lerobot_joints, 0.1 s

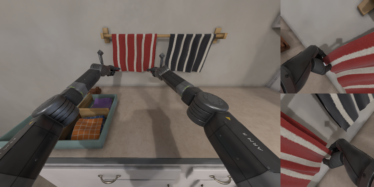R joints 94 4 -81 26 52 -26 124, 846 -72 206, 68 70 -21, 67 -71 -21, 6, tips 15 32 124, 16 61 125, 6 44 74, -10 40 66, -21 39 60. L joints 92 14 -64 29 61 -31 99, 845 180 214, 66 -71 -24, -67 -70 24, 3, tips 15 -34 123, 16 -60 124, 6 -44 73, -10 -41 65, -21 -39 59. Torso joints 300. Base. Head 0 30. Camera 103 1 447, 85 0 -53, 0 -100 0
{"right_j1.pos": 94.0, "right_j2.pos": 4.1, "right_j3.pos": -80.7, "right_j4.pos": 25.8, "right_j5.pos": 52.4, "right_j6.pos": -26.3, "right_j7.pos": 123.6, "right_grip.pos": 6, "right_thumb_x.pos": 15.4, "right_thumb_y.pos": 31.9, "right_thumb_z.pos": 124.3, "right_index_x.pos": 15.8, "right_index_y.pos": 61.5, "right_index_z.pos": 125.4, "right_middle_x.pos": 6.3, "right_middle_y.pos": 43.7, "right_middle_z.pos": 74.2, "right_ring_x.pos": -9.8, "right_ring_y.pos": 40.0, "right_ring_z.pos": 66.4, "right_little_x.pos": -21.3, "right_little_y.pos": 39.2, "right_little_z.pos": 60.2, "left_j1.pos": 91.7, "left_j2.pos": 14.3, "left_j3.pos": -64.1, "left_j4.pos": 28.5, "left_j5.pos": 61.3, "left_j6.pos": -31.3, "left_j7.pos": 98.9, "left_grip.pos": 3, "left_thumb_x.pos": 15.5, "left_thumb_y.pos": -34.0, "left_thumb_z.pos": 123.4, "left_index_x.pos": 15.7, "left_index_y.pos": -60.4, "left_index_z.pos": 124.2, "left_middle_x.pos": 6.3, "left_middle_y.pos": -43.7, "left_middle_z.pos": 73.4, "left_ring_x.pos": -9.7, "left_ring_y.pos": -40.7, "left_ring_z.pos": 65.3, "left_little_x.pos": -21.0, "left_little_y.pos": -39.1, "left_little_z.pos": 59.0, "t1.pos": 300.3, "forward.pos": 0.0, "left.pos": 0.0, "turn_left.pos": 0.0, "pan.pos": 0.1, "tilt.pos": 30.0}

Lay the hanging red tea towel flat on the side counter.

{"right_j1.pos": 94.0, "right_j2.pos": 4.1, "right_j3.pos": -80.7, "right_j4.pos": 25.8, "right_j5.pos": 52.4, "right_j6.pos": -26.3, "right_j7.pos": 123.6, "right_grip.pos": 1, "right_thumb_x.pos": 15.4, "right_thumb_y.pos": 33.9, "right_thumb_z.pos": 124.3, "right_index_x.pos": 15.8, "right_index_y.pos": 59.5, "right_index_z.pos": 125.4, "right_middle_x.pos": 6.2, "right_middle_y.pos": 43.7, "right_middle_z.pos": 74.2, "right_ring_x.pos": -9.8, "right_ring_y.pos": 40.0, "right_ring_z.pos": 65.2, "right_little_x.pos": -21.2, "right_little_y.pos": 39.2, "right_little_z.pos": 58.9, "left_j1.pos": 91.7, "left_j2.pos": 14.3, "left_j3.pos": -64.1, "left_j4.pos": 28.6, "left_j5.pos": 61.3, "left_j6.pos": -31.3, "left_j7.pos": 98.9, "left_grip.pos": 2, "left_thumb_x.pos": 15.5, "left_thumb_y.pos": -36.0, "left_thumb_z.pos": 123.4, "left_index_x.pos": 15.7, "left_index_y.pos": -59.4, "left_index_z.pos": 124.2, "left_middle_x.pos": 6.3, "left_middle_y.pos": -43.3, "left_middle_z.pos": 75.0, "left_ring_x.pos": -9.7, "left_ring_y.pos": -39.7, "left_ring_z.pos": 65.3, "left_little_x.pos": -22.0, "left_little_y.pos": -39.1, "left_little_z.pos": 59.0, "t1.pos": 300.3, "forward.pos": 0.0, "left.pos": -0.1, "turn_left.pos": 0.0, "pan.pos": -0.1, "tilt.pos": 29.9}
